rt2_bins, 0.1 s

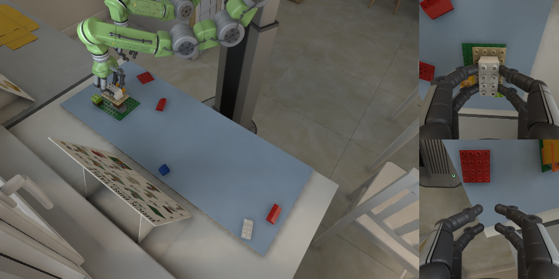R 436 -186 103, 1 0 -100, 100 5 1, 18, tips 18 -17 147, 18 17 147, -18 17 146, -18 -17 146. L 591 25 140, -1 0 -100, 92 38 -1, 27, tips 19 20 145, 18 -23 146, -18 -22 146, -18 21 146. Base. Camera 743 884 919, -36 -46 -81, -83 55 6

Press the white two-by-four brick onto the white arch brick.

0 127 126 126 128 127 126 218 128 128 128 128 128 128 128 128 128 128 128 128 128 128 128 128 128 128 198 128 129 128 128 128 128 128 128 128 128 129 128 128 128 128
